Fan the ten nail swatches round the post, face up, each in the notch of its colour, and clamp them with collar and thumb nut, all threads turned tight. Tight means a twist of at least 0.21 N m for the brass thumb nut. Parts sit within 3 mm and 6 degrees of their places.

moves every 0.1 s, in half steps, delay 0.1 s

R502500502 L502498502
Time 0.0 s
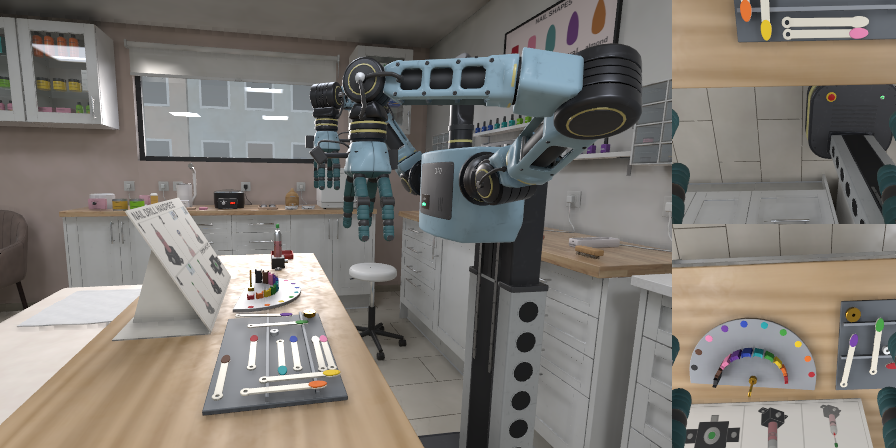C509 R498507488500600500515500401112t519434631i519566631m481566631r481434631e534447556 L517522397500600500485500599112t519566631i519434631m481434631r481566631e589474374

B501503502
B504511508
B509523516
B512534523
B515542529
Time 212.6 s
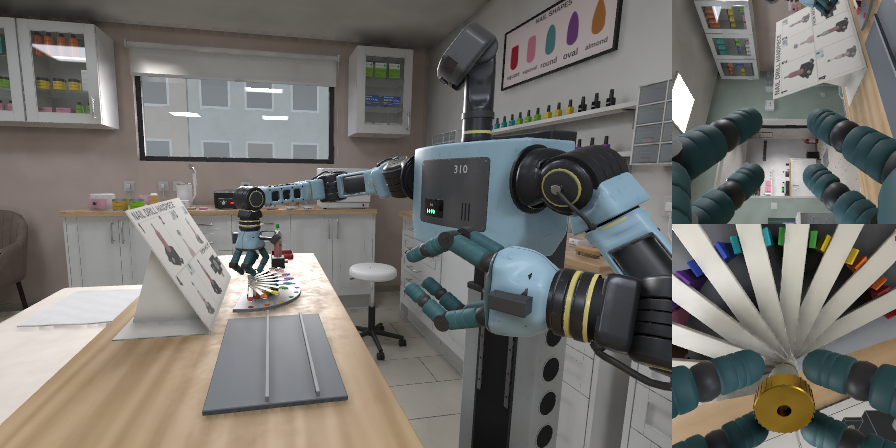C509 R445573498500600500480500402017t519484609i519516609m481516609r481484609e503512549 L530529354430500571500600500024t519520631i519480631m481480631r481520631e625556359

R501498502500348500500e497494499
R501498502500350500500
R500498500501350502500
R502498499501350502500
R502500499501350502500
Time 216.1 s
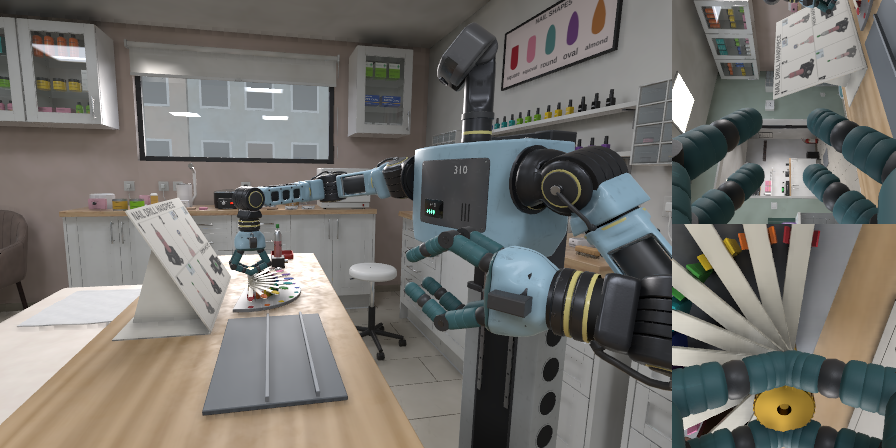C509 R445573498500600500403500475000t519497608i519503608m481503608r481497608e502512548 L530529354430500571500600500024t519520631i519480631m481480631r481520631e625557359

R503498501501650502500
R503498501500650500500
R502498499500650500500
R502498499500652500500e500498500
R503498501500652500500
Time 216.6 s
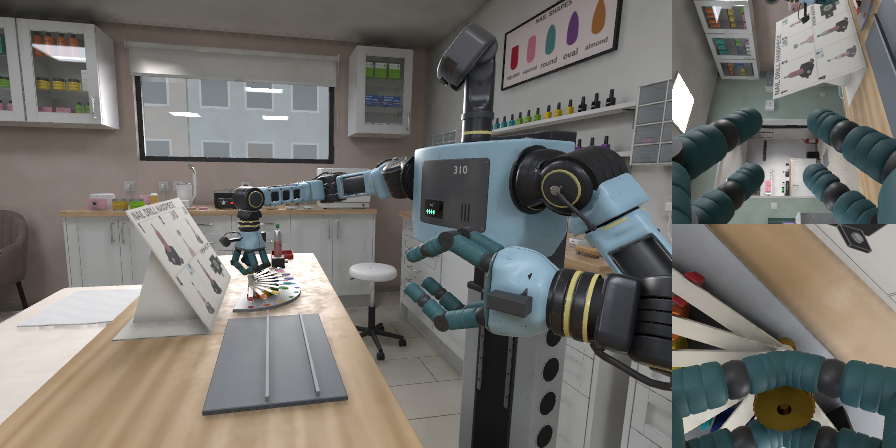C509 R445573498500600500438500578000t519497608i519503608m481503608r481497608e503512548 L530529354430500571500600500024t519520631i519480631m481480631r481520631e625557359

R503498501500652500500
R503498501501652502500t500502498i500495495m500495496r500505495
R503498501501652502500t500497500i500502498m500502499r500498498
R503498501500630500500t500490501i500510500m500510501r500490500
R502498499500586500500t500488502i500512501m500513502r500488501
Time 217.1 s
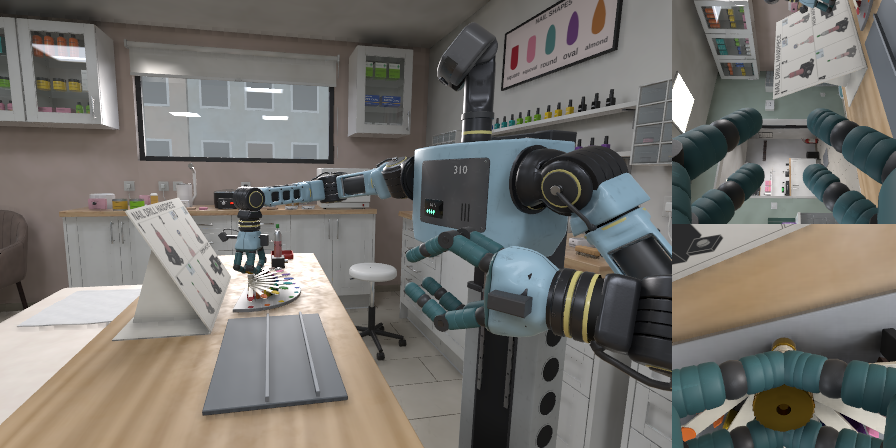C509 R445573498500600500535500594000t519493608i519506607m481506608r481494608e503512549 L530529354430500571500600500024t519520631i519480631m481480631r481520631e625557359

Rt500489501i500512501m500512501r500488501
R502500499i500509501r500490501
Rt500498500i500503500m500503500r500496500
Rm500500501r500499500
Rt500501500i500499500m500499500r500502500
R503498501500480500500i500499500
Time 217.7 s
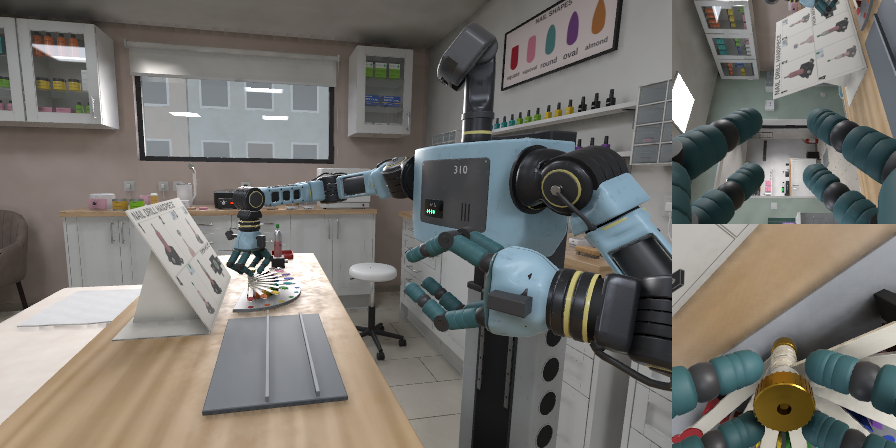C509 R445573498500600500552500585018t519483609i519517609m481517609r481482609e503513548 L530529354430500571500600500024t519520631i519480631m481480631r481520631e625557359

R503498501500440500500
R503498501500400500500
R502500499500376500500e497494499
R502500499500364500500
R502498499500362500500
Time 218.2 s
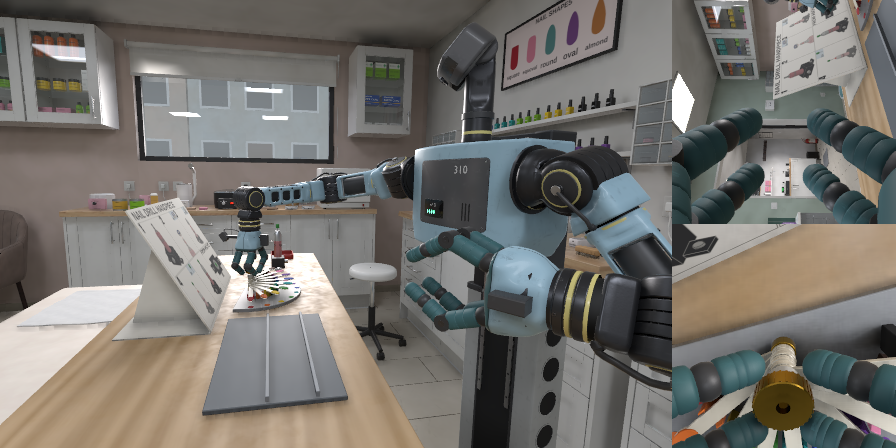C509 R445573498500600500511500599016t519484609i519516609m481516609r481484609e503513548 L530529354430500571500600500024t519520631i519480631m481480631r481520631e625557359

R503498501500360500500
R501498502500360500500
R501498502500360500500
R502498499500360500500
R502500499500358500500
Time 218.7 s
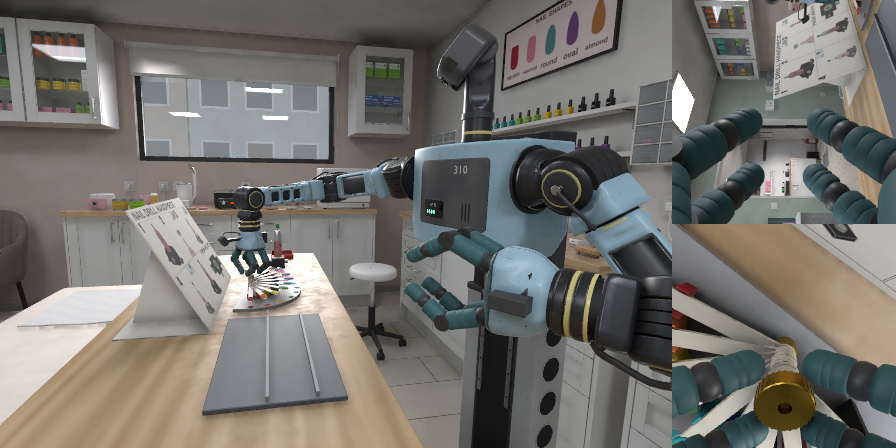C509 R445573498500600500419500558016t519484609i519516609m481516609r481484609e503512548 L530529354430500571500600500024t519520631i519480631m481480631r481520631e625557359

R502500499500358500500
R503500501500358500500e497494499
R503498501499360498500
R503498501499360498500
R503498501500360500500
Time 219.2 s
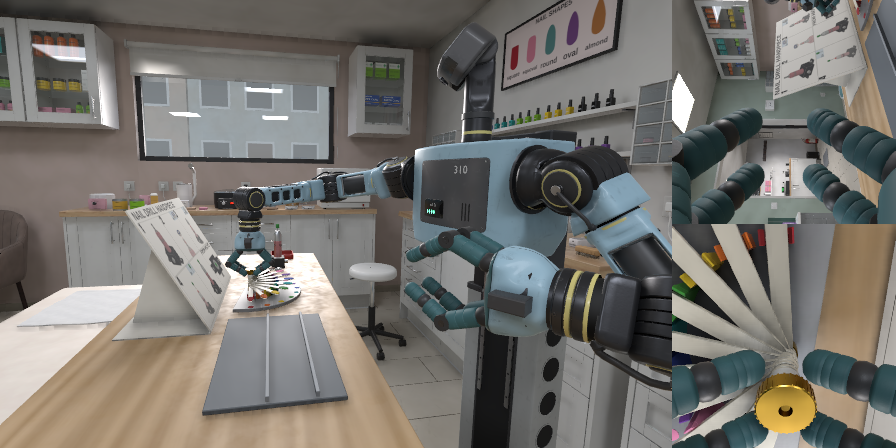C509 R445573498500600500404500474016t519484609i519516609m481516609r481484609e503512548 L530529354430500571500600500024t519520631i519480631m481480631r481520631e625557359

R502500499500358500500
R502500499500358500500
R502500499500360500500
R503498501500360500500
R503498501500360500500
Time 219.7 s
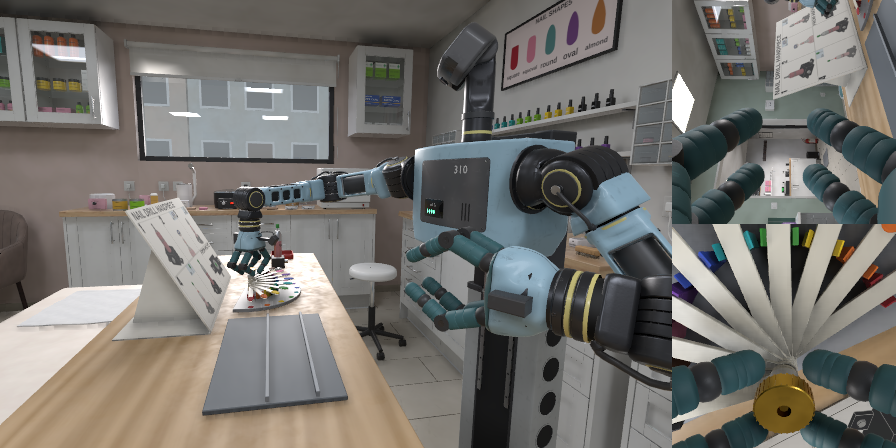C509 R445573498500600500477500403016t519484609i519516609m481516609r481484609e503512549 L530529354430500571500600500024t519520631i519480631m481480631r481520631e625557359

R503498501500358500500e497494499
R500498500500358500500
R500498500500360500500
R502498499500360500500
R503500501500360500500
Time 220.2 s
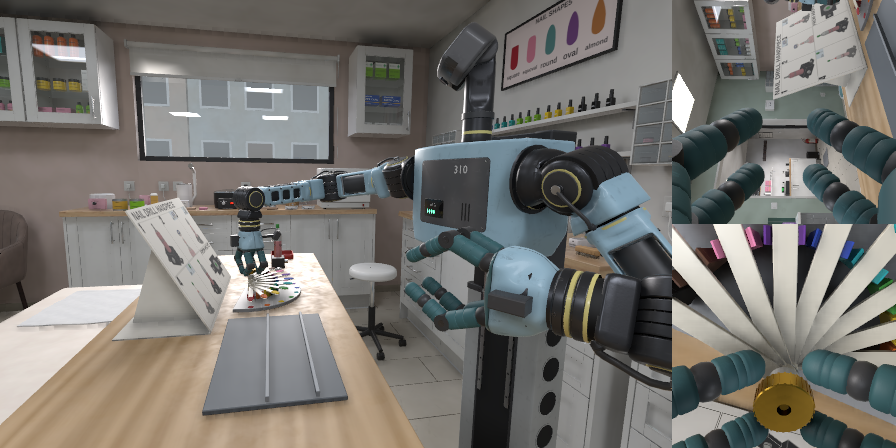C509 R445573498500600500560500420016t519484609i519516609m481516609r481484609e502511548 L530529354430500571500600500024t519520631i519480631m481480631r481520631e625557359

R503500501501358502500
R503498501501358502500
R502498499500360500500t500505500i500495500m500495500r500505500
R502498499500360500500
R502498499500380500500t500505500i500495500m500495500r500505500
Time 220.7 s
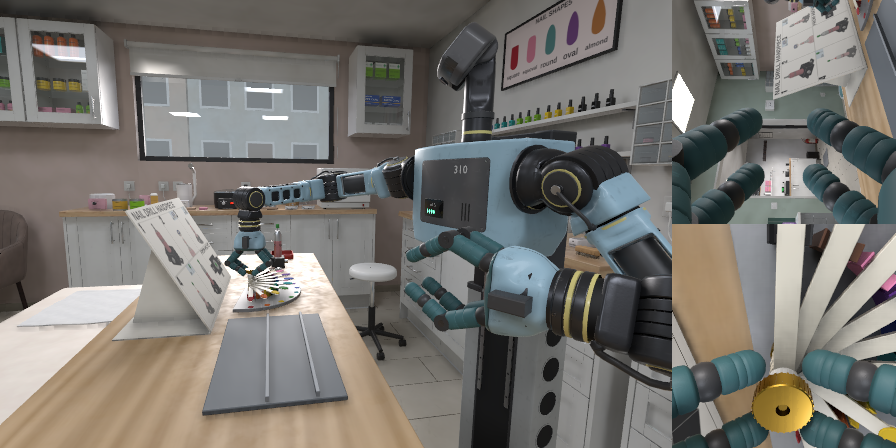C509 R445573498500600500600500506014t519485609i519516609m481515609r481485609e503511549 L530529354430500571500600500024t519520631i519480631m481480631r481520631e625557359

R503498501500420500500t500505500i500495500m500495500r500505500e497494499
R503498501500458500500t500505500i500495500m500495500r500505500
Rt500505500i500495500m500495500r500505500
Rt500504500i500495500m500495500r500505500
Rt500502498i500497498m500497498r500503498
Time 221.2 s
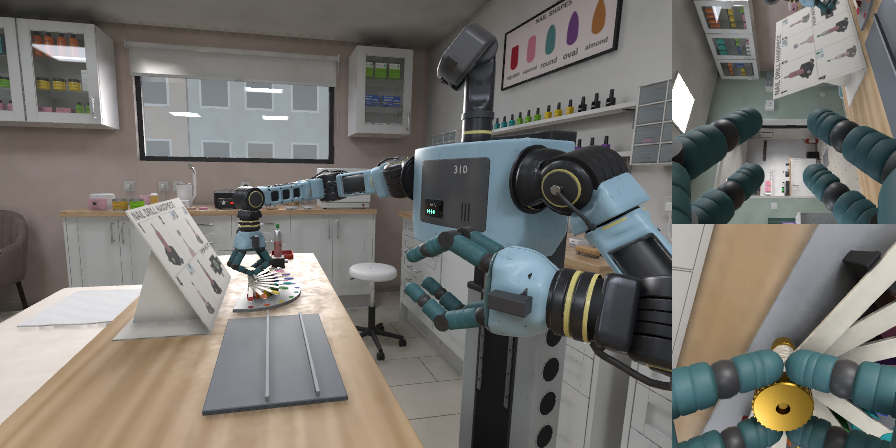C509 R445573498500600500583500557000t519493609i519508609m481508609r481492609e502511548 L530529354430500571500600500024t519520631i519480631m481480631r481520631e625557359

Rt500506495i500491493m500491493r500510493
R502500499500522500500t500510491i500485487m500485487r500515486
R502500499501566502500t500510492m500485487r500515486
R502498499501608502500t500506495i500490492m500490492r500511491
R503498501501634502500t500506496m500491493
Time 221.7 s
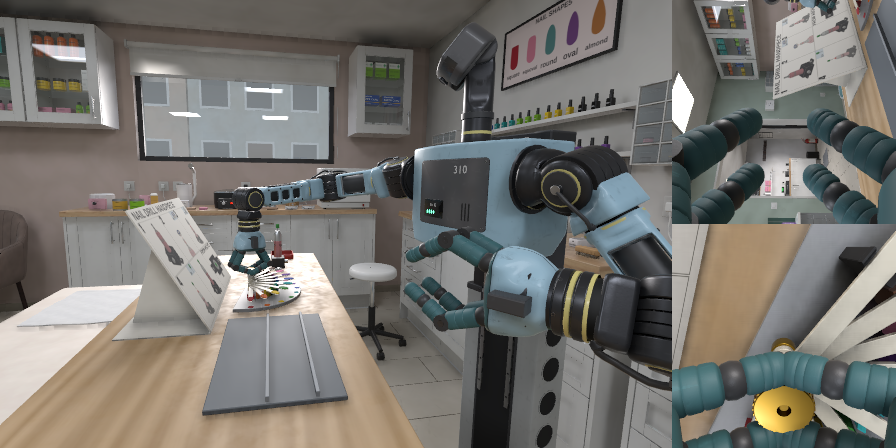C509 R445573498500600500592500540000t519496607i519504607m481502607r481497607e502511548 L530529354430500571500600500024t519520631i519480631m481480631r481520631e625557359

R503498501498644501500t500507495i500489491m500490492r500511491
R503498501498648501500t500508494i500487489m500488490r500512489
R503498501500650500500t500509493i500487488m500488489r500513488
R503498501500652500500e497496499
R503498501500652500500
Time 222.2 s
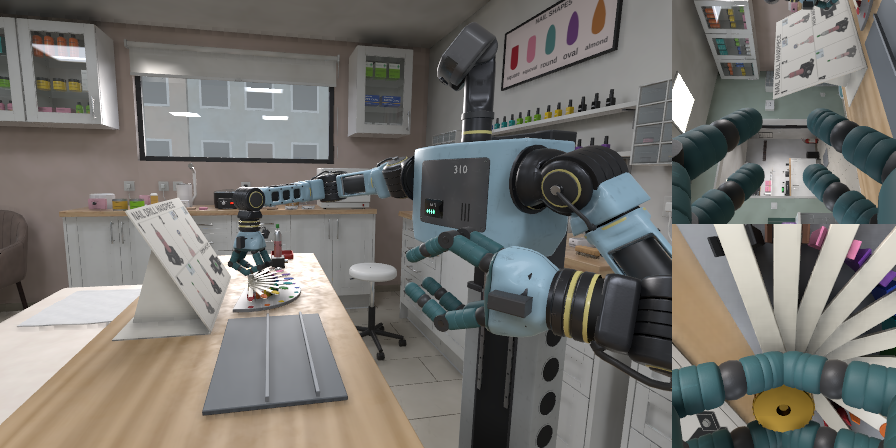C509 R445573498500600500589500454000t519496607i519504607m481502607r481497608e503512549 L530529354430500571500600500024t519520631i519480631m481480631r481520631e625557359

R503498501500652500500
R503498501500652500500t500506495i500490491m500490491r500511490
R502498499500652500500t500506496
R503498501498650501500
R503498501498650501500
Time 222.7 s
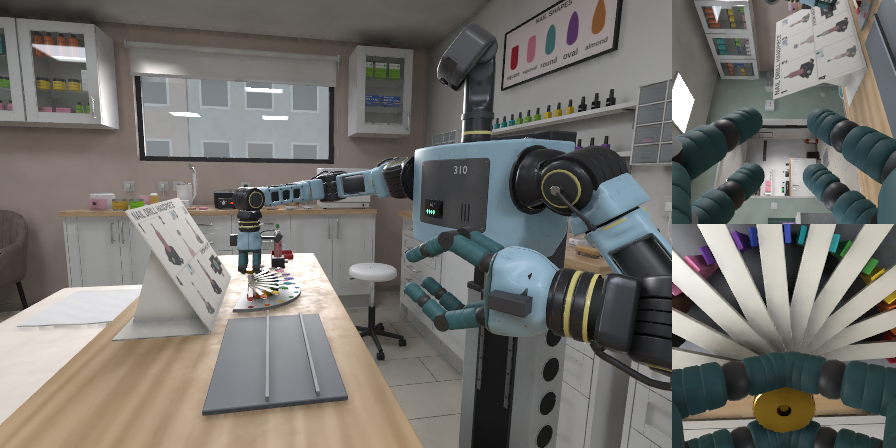C509 R445573498500600500494500400000t519498607i519503607m481503607r481497608e502512548 L530529354430500571500600500024t519520631i519480631m481480631r481520631e625557359

R503498501500650500500i500490492m500490492r500510491
R503498501500652500500
R502498499500652500500t500505497i500491493m500491493r500510492e497500497
R502498499500652500500
R502498499501652502500
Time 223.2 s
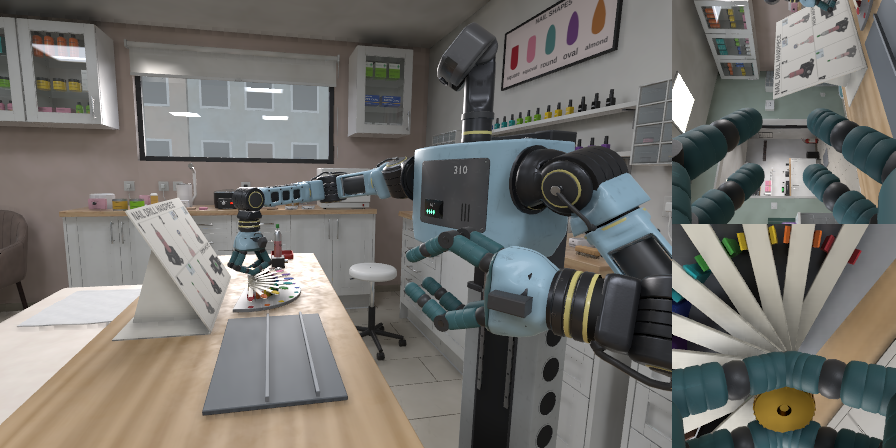C509 R445573498500600500416501446000t519498607i519503608m481503607r481497608e502512548 L530529354430500571500600500024t519520631i519480631m481480631r481520631e625557359

R503500501501650502500t500504497i500492494m500492494r500508493
R503500501501650502500i500493495m500493495r500507494
R503500501500652500500e500498500
R503500501500652500500
R503500501500652500500
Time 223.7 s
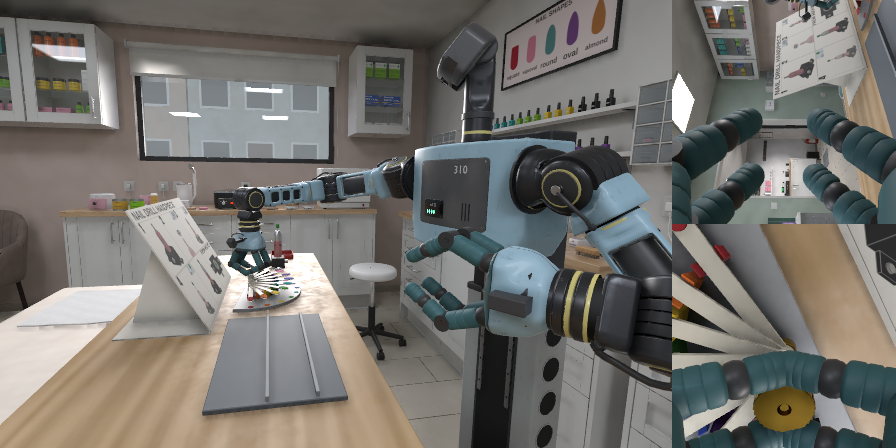C509 R445573498500600500411500546000t519498607i519503608m481503608r481497608e503512548 L530529354430500571500600500024t519520631i519480631m481480631r481520631e625557359

R503500501501650502500
R503500501501650502500
R503500501500652500500t500503498i500494495m500494495r500506494
R503500501500652500500t500497500i500501498m500501498r500499497
R503500501500630500500t500490502i500509501m500510501r500491500
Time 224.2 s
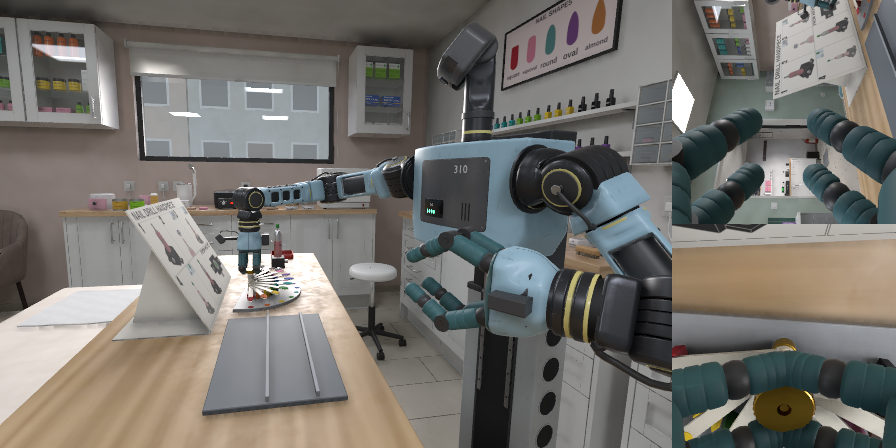C509 R445573498500600500495500600000t519497607i519503608m481503608r481497608e503513548 L530529354430500571500600500024t519520631i519480631m481480631r481520631e625556359

R502498499500586500500t500488502i500513501m500513502r500487501e497496499
R502498499t500488502i500513502m500513502r500487502
Ri500510501m500508501r500490501
Rt500498500i500504500m500503500r500496500
Ri500500501r500501500
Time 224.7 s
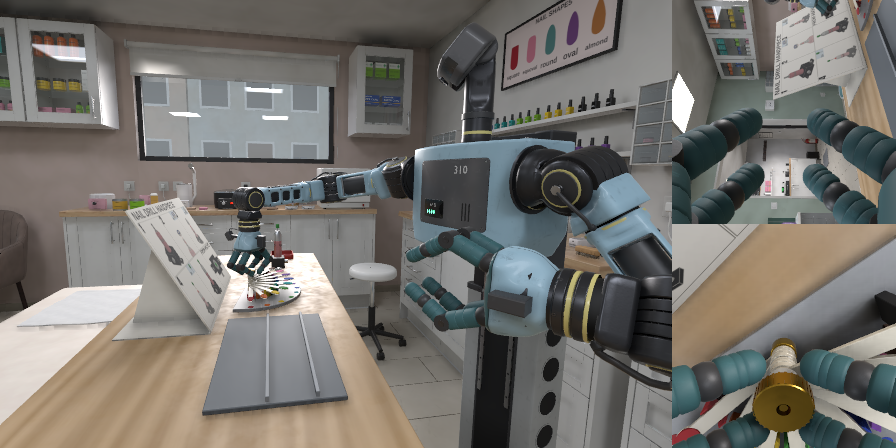C509 R445573498501600500552500586018t519483609i519517609m481517609r481483609e503512548 L530529354430500571500600500024t519520631i519480631m481480631r481520631e625557359

Ri500498500m500499500r500502500
R503498501501480502500
R502498499501436502500
R502498499500394500500
R502498499500366500500
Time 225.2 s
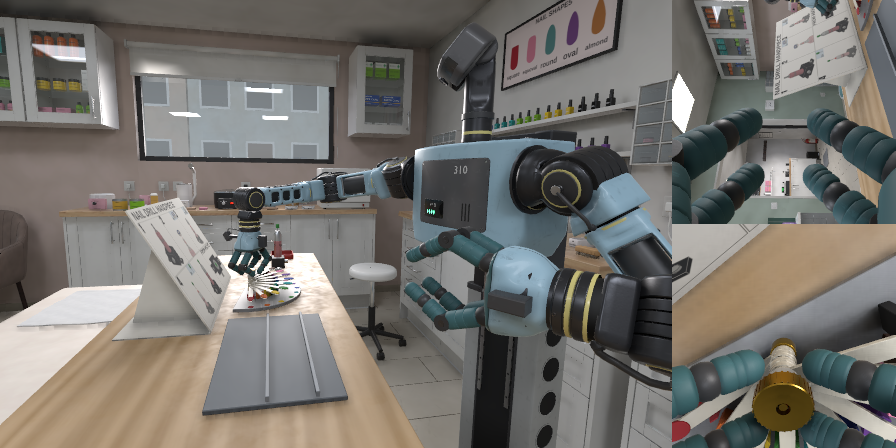C509 R445573498500600500535500594016t519484609i519516609m481516609r481484609e503512548 L530529354430500571500600500024t519520631i519480631m481480631r481520631e625557359

R503500501500354500500
R503500501500350500500
R503500501500350500500
R503498501500350500500
R502498499500350500500e497494499
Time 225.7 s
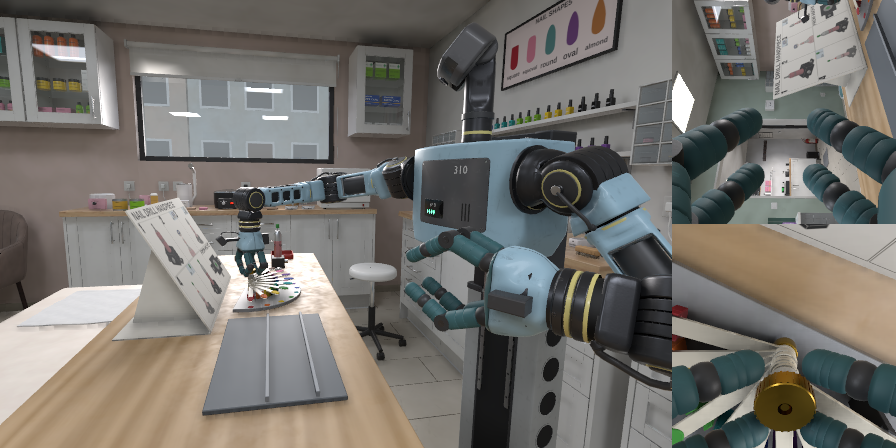C509 R446573498500600500432500573016t519484609i519516609m481516609r481484609e503513548 L530529354430500571500600500024t519520631i519480631m481480631r481520631e625557359

R500498500500350500500
R500498500500350500500
R501498502500350500500
R503498501500348500500
R503498501500348500500
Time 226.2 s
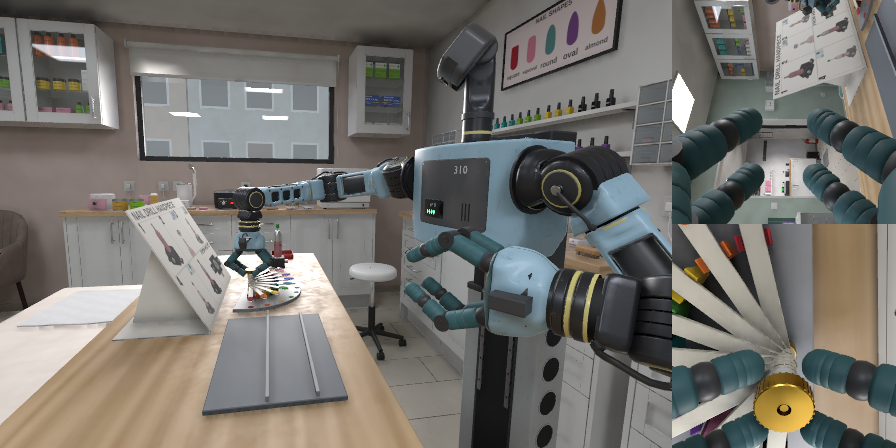C509 R445573498500600500402500478016t519484609i519516609m481516609r481484609e503512549 L530529354430500571500600500024t519520631i519480631m481480631r481520631e625557359

R503498501500348500500
R502498499500350500500
R502498499500350500500e497494499
R502498499502350499500
R503498501502348499500
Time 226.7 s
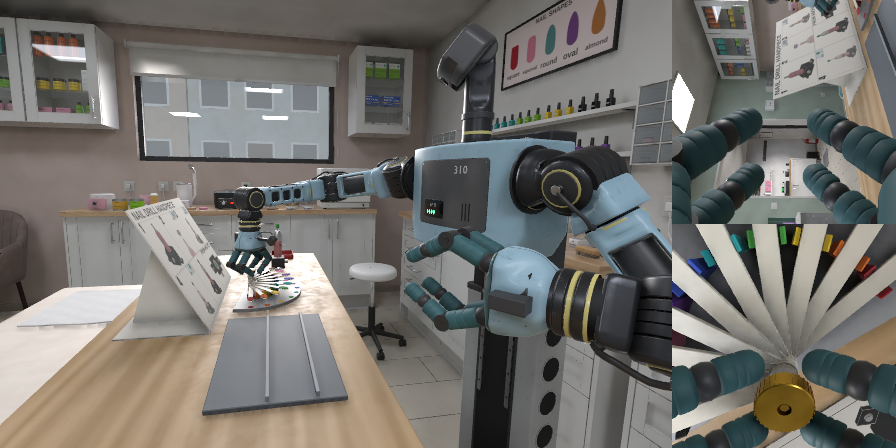C509 R445573498500600500461500408016t519484609i519516609m481516609r481484609e503512549 L530529354430500571500600500024t519520631i519480631m481480631r481520631e625557359

R502498499500348500500
R502500499500350500500
R502500499500350500500
R503500501500350500500
R503498501500348500500
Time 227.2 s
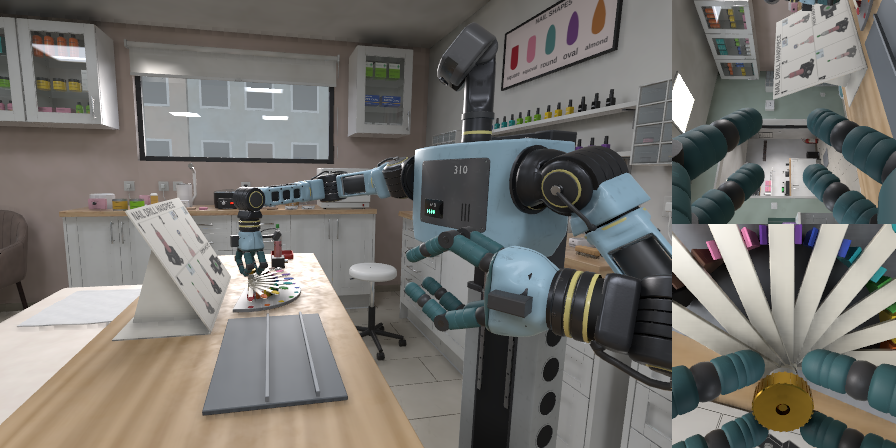C509 R445573498500600500560500420016t519484609i519516609m481516609r481484609e502511548 L530529354430500571500600500024t519520631i519480631m481480631r481520631e625557359

R503498501500348500500
R503498501500348500500e497494499
R502498499500350500500t500505500i500495500m500495500r500505500
R500498500501350502500
R502498499501370502500t500505500i500495500m500495500r500505500
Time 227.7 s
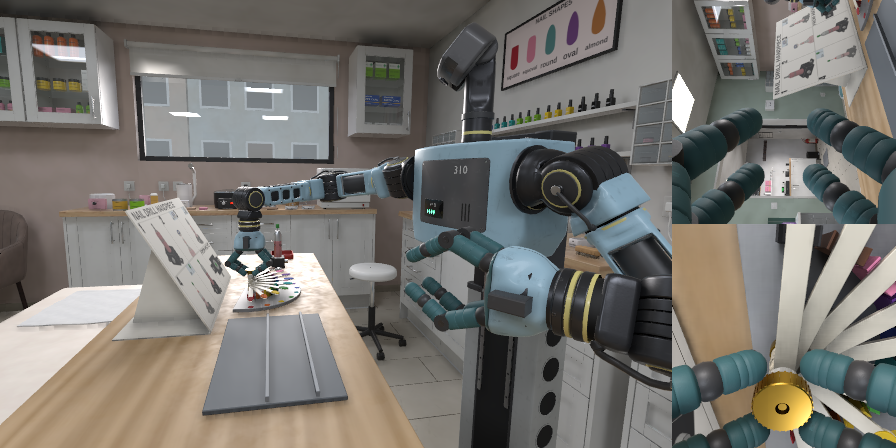C509 R445573498500600500598500522010t519487609i519513609m481513609r481487609e502511548 L530529354430500571500600500024t519520631i519480631m481480631r481520631e625557359

R503498501500414500500t500505500i500495500m500495500r500505500
R503498501500456500500t500505500i500495500m500495500r500505500
Rt500505500i500495500m500495500r500505500
Rt500505500i500495500m500495500r500505500
Rt500504497i500494496m500494496r500506496
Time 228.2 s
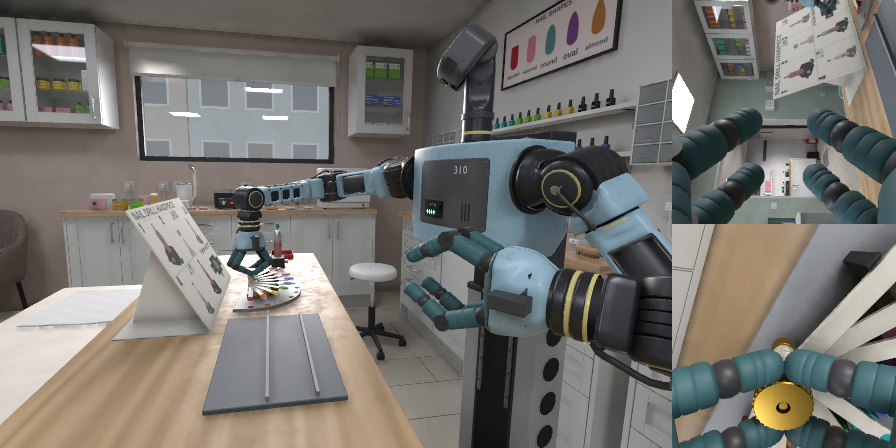C509 R445573498500600500583500557000t519493610i519508610m481507609r481493609e502511548 L530529354430500571500600500024t519520631i519480631m481480631r481520631e625557359

Rt500508493i500488490m500488490r500512490
R502500499500522500500t500511489i500483484m500484484r500517484
R502498499500566500500t500508493i500487489m500488490r500513489
R502496499500608500500t500505496i500490492m500491493r500510492
R503496501501634502500
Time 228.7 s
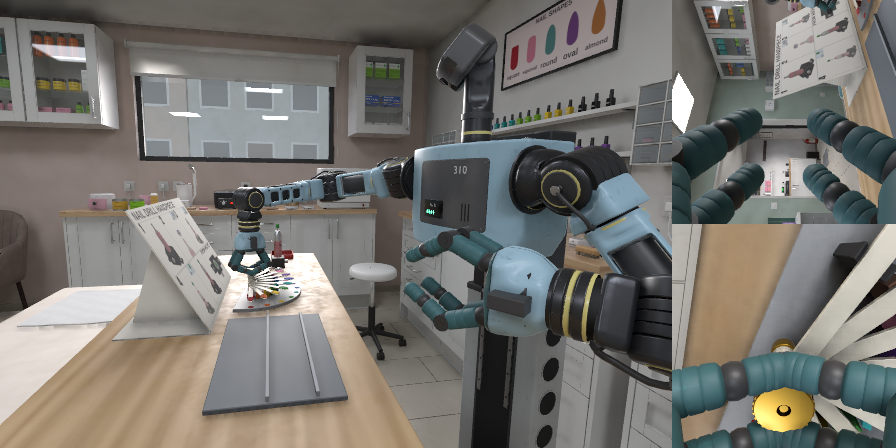C509 R445573498500600500592499540000t519497606i519503607m481503606r481497607e502511548 L530529354430500571500600500024t519520631i519480631m481480631r481520631e625557359

R503496501501644502500t500506496i500489491m500490492r500511491
R503496501500648500500t500508495i500488490m500488490r500513489e500498500
R503496501500650500500i500488489
R503498501500652500500t500507496i500489491m500490492r500511491
R502498499500652500500t500505497i500492493m500492494r500508493
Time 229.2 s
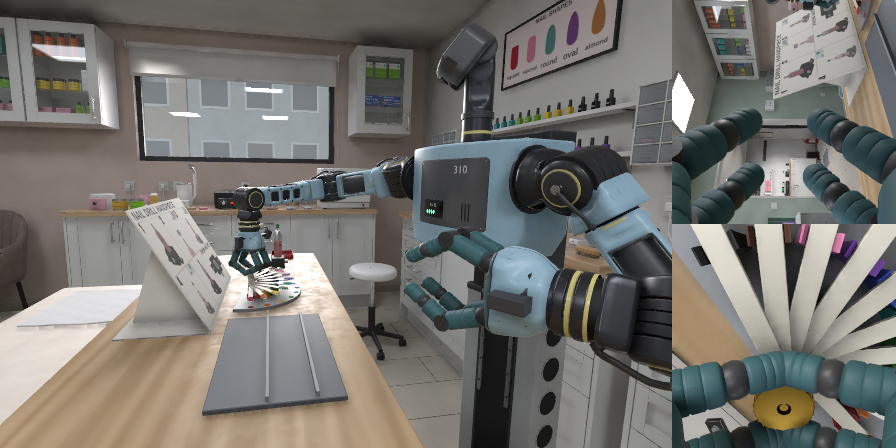C509 R445573498500600500583500445000t519497607i519503608m481503607r481497608e502511548 L530529354430500571500600500024t519520631i519480631m481480631r481520631e625557359

R502498499500652500500
R502498499500650500500t500504498i500493495m500493496r500507495
R503498501500650500500e497496499
R503498501501652502500
R503500501501652502500t500502498i500495496m500496497r500505496
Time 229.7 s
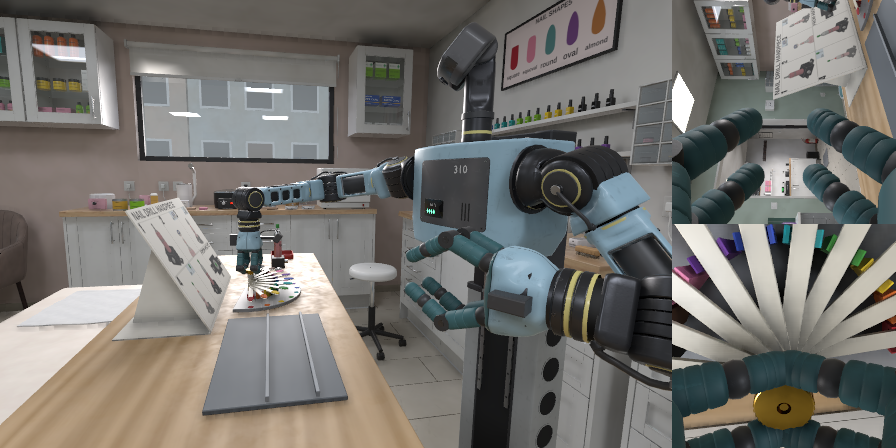C509 R445573498500600500494500400000t519497608i519503609m481503608r481497609e502512548 L530529354430500571500600500024t519520631i519480631m481480631r481520631e625557359

R503500501500652500500t500502499i500496497m500497498r500504497
R503500501498652501500
R502500499498650501500t500503498i500494495m500494496r500506495
R502500499500650500500
R503500501500650500500
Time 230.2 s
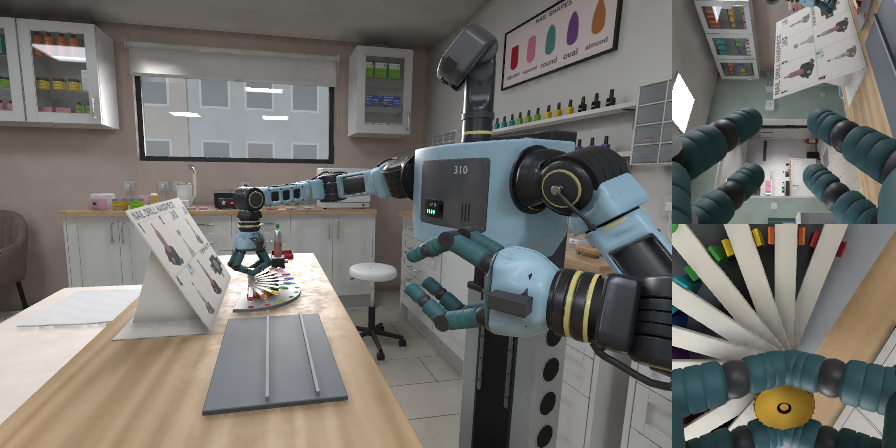C509 R445573498500600500410500456000t519497608i519503609m481503608r481497609e502512548 L530529354430500571500600500024t519520631i519480631m481480631r481520631e625557359

R503500501500652500500
R503500501501652502500e497496499
R503500501501652502500
R503500501500652500500
R503500501500652500500
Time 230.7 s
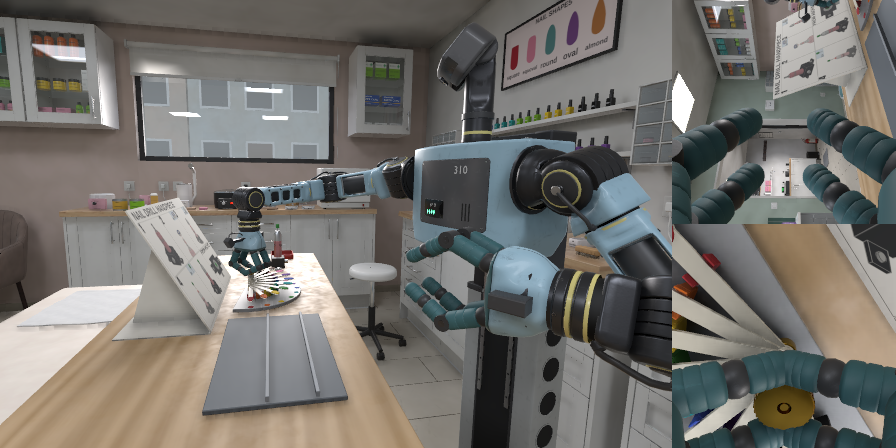C509 R445573498500600500417500555000t519497608i519503609m481503608r481497609e502512548 L530529354430500571500600500024t519520631i519480631m481480631r481520631e625557359

R503500501500652500500
R503500501500652500500
R503500501501652502500t500503498i500495496m500494496r500505495
R503500501501652502500t500498499i500502498m500500498r500499497
R503500501500630500500t500492500i500510500m500508500r500490500
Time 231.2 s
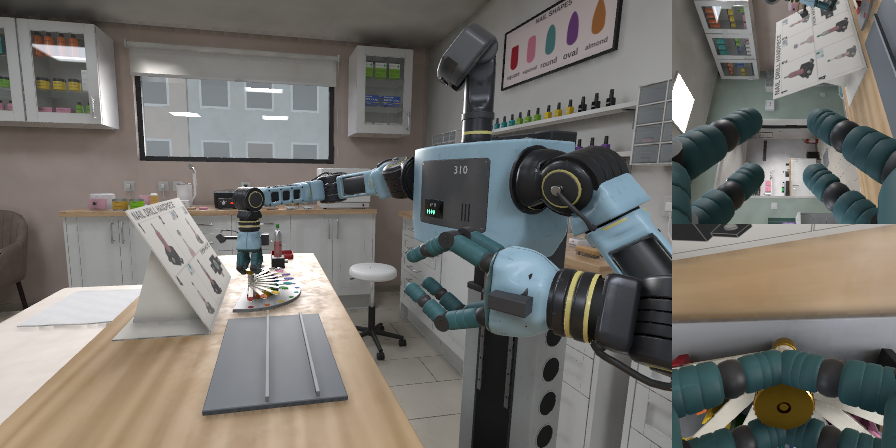C509 R445573498500600500506500600000t519494609i519503609m481505609r481497609e503513548 L530529354430500571500600500024t519520631i519480631m481480631r481520631e625557359

R503500501500588500500t500490500i500513501m500510500r500487501
Ri500514502r500487502
Ri500510501m500506500r500491501
Ri500503500r500497500
Rm500501500
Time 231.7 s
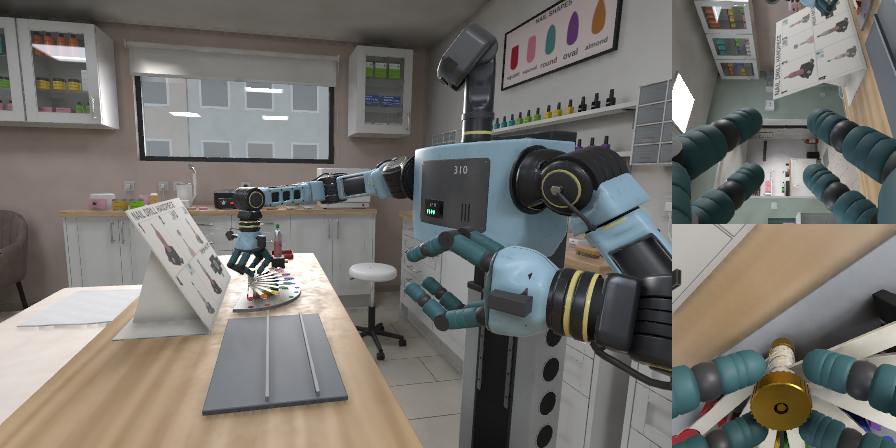C509 R445573498500600500552500585017t519484609i519517609m481516609r481483609e503513548 L531529354430500571500600500024t519520631i519480631m481480631r481520631e625557359

Rr500501500
Ri500499500
hold
hold
R502500499500462500500e497492499
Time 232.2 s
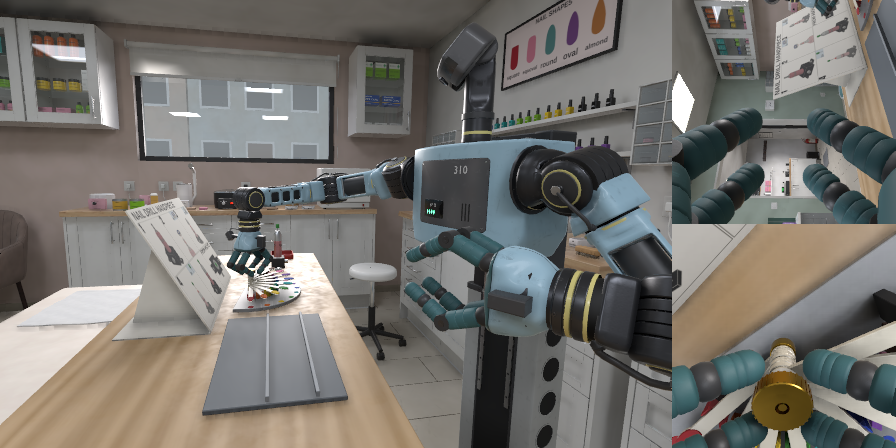C509 R445573498500600500552500585016t519484609i519516609m481516609r481484609e503513548 L530529354430500571500600500024t519520631i519480631m481480631r481520631e625557359

R502500499500426500500
R502500499500396500500
R503498501500384500500
R503498501500380500500
R503498501498380501500
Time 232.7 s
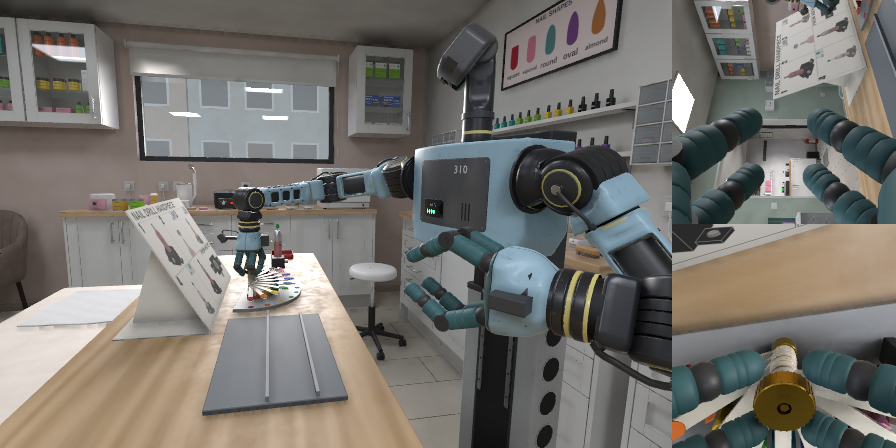C509 R445573498500600500499500600016t519484609i519516609m481516609r481484609e502512548 L530529354430500571500600500024t519520631i519480631m481480631r481520631e625557359

R502498499498380501500
R502498499500380500500t500505500i500495500m500495500r500505500
R502500499500380500500
R501500502500386500500t500505500i500495500m500495500r500505500
R501500502500416500500t500505500i500495500m500495500r500505500
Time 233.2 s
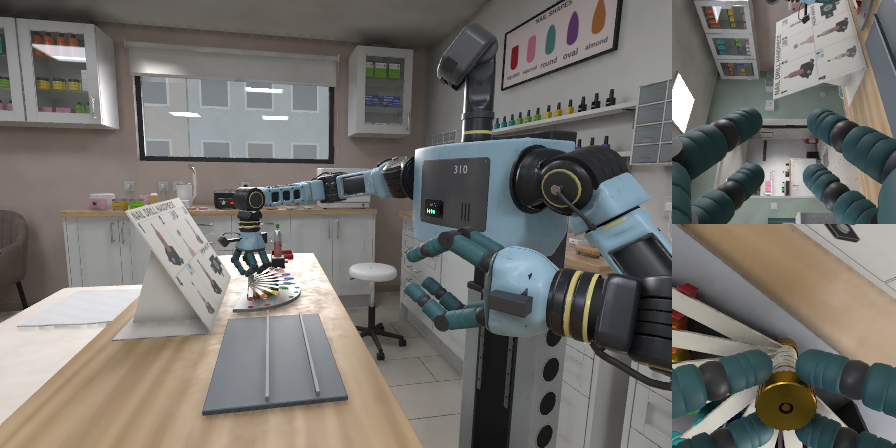C509 R446573498500600500425500567008t519488609i519513609m481513609r481488609e503512548 L530529354430500571500600500024t519520631i519480631m481480631r481520631e625557359

Rt500505500i500495500m500495500r500505500
Rt500505500i500495500m500495500r500505500
Rt500505500i500497500m500495500r500505500
Rt500503497i500495496m500495496r500505496
Rt500505494i500490491m500491491r500509491
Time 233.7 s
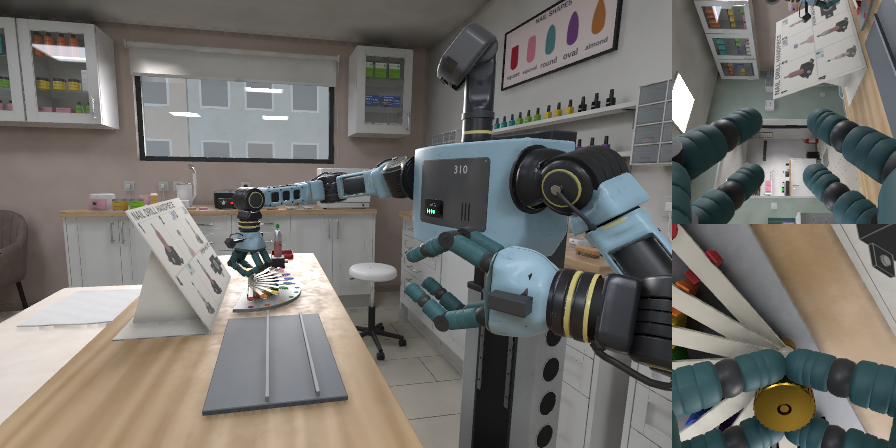C509 R445573498500600500410500543000t519494610i519508610m481507610r481493610e503512548 L530529354430500571500600500024t519520631i519480631m481480631r481520631e625557359

R502498499500506500500t500505493i500489490m500490490r500510490
R502496499500536500500t500505495i500489491r500510491
R502496499500572500500t500506495i500489490m500490491r500511490e497494499
R503496501500600500500t500508495i500487489m500487490r500513489
R503494501501614502500t500507496i500488491m500488491r500512490
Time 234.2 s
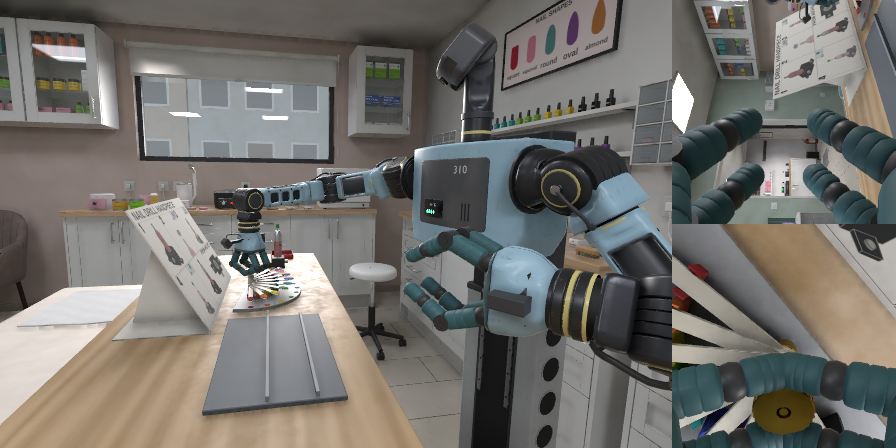C509 R445574498501600500422500562000t519497605i519503606m481503606r481497606e502513548 L530529354430500571500600500024t519520631i519480631m481480631r481520631e625557359

R503494501501618502500t500507496i500490491m500489492r500511491
R503496501501620502500t500508494i500488489m500487490r500512489
R503498501500622500500t500509493m500486488
R503498501500622500500m500486488
R502498499500622500500t500505495i500493492m500491492r500507492
